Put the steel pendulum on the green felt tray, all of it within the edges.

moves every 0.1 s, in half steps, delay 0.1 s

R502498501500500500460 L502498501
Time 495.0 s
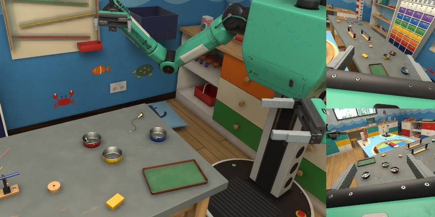C531 R459581519513507401401497487110e519638593 L563586388401508509509493599110e681649395

R501504489504504497460
R501514473511508497460
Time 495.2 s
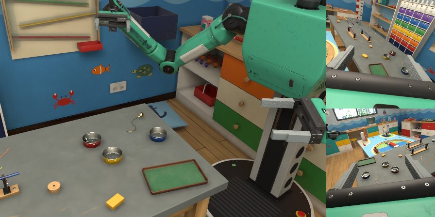C531 R459581519512508401401498487091e519638593 L563586389401508509509493599110e681649395

R500526454517514493500
R497532442523520492500
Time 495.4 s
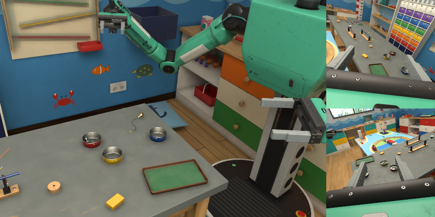C531 R459583516509512401400500491062e519638594 L563586389401508509509493599110e681649395

R497538435526522489500
R497538435526522489500
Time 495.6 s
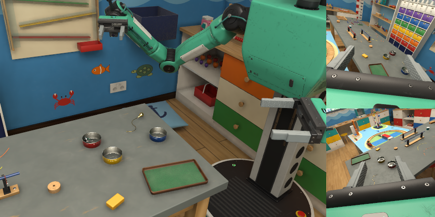C531 R459587509502521402400504499062e519637595 L563586389401508509509493599110e681649395

R499540436526522489500e480480498
R498540437528522490500e474478493
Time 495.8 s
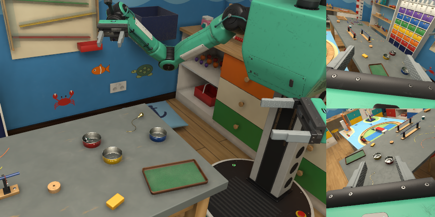C531 R458592501496531405401508507062e518635597 L563586389401508509509493599110e681649395

R498540437528522490500e470476484
R498540437526522489500
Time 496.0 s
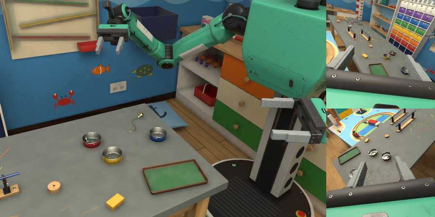C531 R458596495490541409402511516062e515633596 L563586389401508509509493599110e680649395

R498540437526522489500
R498542437528522490500
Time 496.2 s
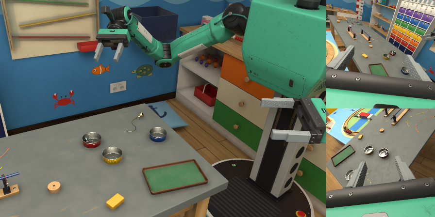C531 R457601488485550415404513525062e512630593 L563586389401508509509493599110e681649395

R499542438528522490500
R499542438526522489500
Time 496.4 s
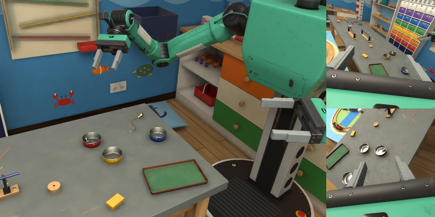C531 R457606481480559422407513534062e508628589 L563586389401508509509493599110e681649395

R499544438526522489500
R498544440526522489500
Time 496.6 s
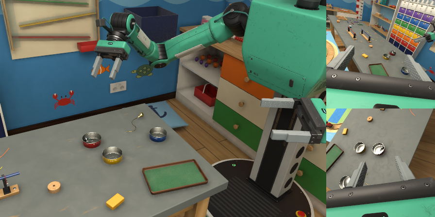C531 R456611474477567430410513542062e504627582 L563586389401508509509493599110e681649395

R500544441528522490500
R500544441528522490500
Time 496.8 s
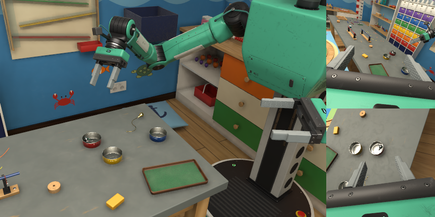C531 R456616467474575439415512551062e501626574 L563586388401508509509493599110e681649395

R501544439526522489500e488496405
R502546442526522489500
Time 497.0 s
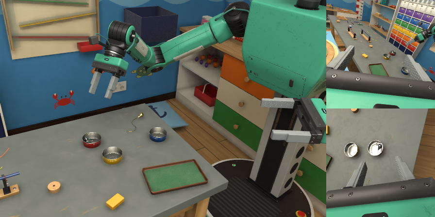C531 R456621461473582449420510559062e499624565 L563586388401508509509493599110e681649395

R502546442526522489500
R502544442525522491500
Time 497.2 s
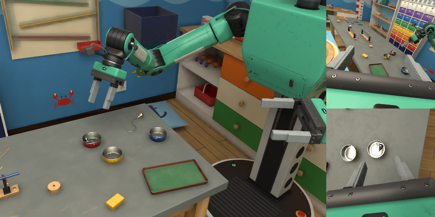C531 R456626454473588460425507566062e498624555 L563586388401508509509493599110e681649395

R503536452523518492500e490470431
R503526465517512493500e489468453
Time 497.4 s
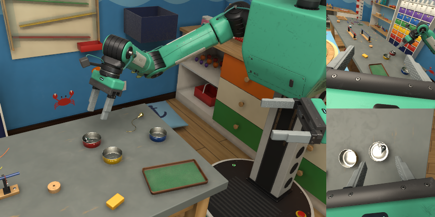C531 R456631448474592471431503572062e498622545 L563586388401508509509493599110e681649395

R501512482508508498500
R501504494503504499500
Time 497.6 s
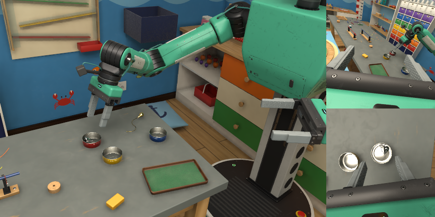C531 R456634444474594477434500575062e496619540 L563586388401508509509493599110e681649395

hold
hold
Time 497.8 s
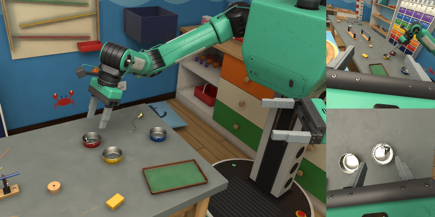C531 R456634444474594478435500576062e496618538 L563586388401508509509493599110e681649395

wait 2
L502498501
R503498504
hold
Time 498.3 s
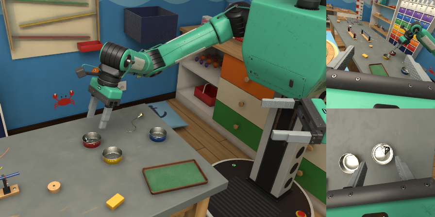C531 R456634444474594478435500576062e496618538 L563586388401508510509493599110e681649395

hold
R499498502500500500460
